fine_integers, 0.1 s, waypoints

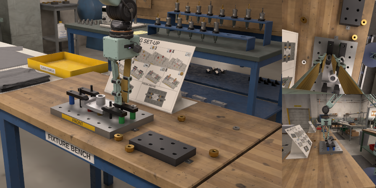R 869 -60 950, 0 0 -100, -100 0 0, 24. Camera -124 -1056 1436, 70 63 -32, 67 -74 1
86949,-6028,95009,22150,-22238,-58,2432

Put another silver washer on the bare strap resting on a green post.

86942,-6010,94847,21982,-22432,-36,0
